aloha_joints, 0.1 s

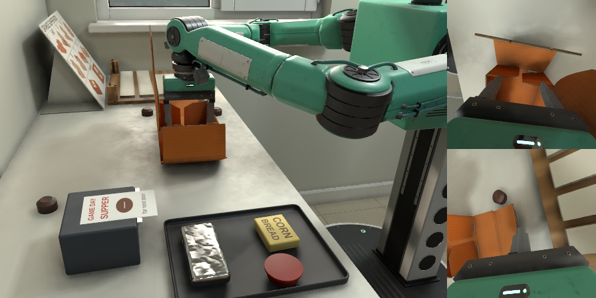R joints 72 60 -71 104 -106 69 -130, 652 -317 39, 42 20 -88, -7 -97 -25, 0. L joints 87 19 -78 76 -96 100 -37, 675 68 88, 0 0 -100, 100 -5 0, 83. Torso joints 511. Base. Camera 797 871 421, -22 -87 -43, -97 24 2
[1.513, 0.332, -1.356, 1.326, -1.673, 1.744, -0.638, 0.75, 1.256, 1.050, -1.231, 1.817, -1.853, 1.204, -2.266, 0.00, 0.511, 0.000, 0.000, 0.000]

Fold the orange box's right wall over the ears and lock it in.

[1.490, 0.330, -1.366, 1.313, -1.675, 1.729, -0.647, 0.76, 1.215, 1.064, -1.172, 1.793, -1.694, 1.093, -2.312, 0.00, 0.509, 0.000, 0.000, 0.000]
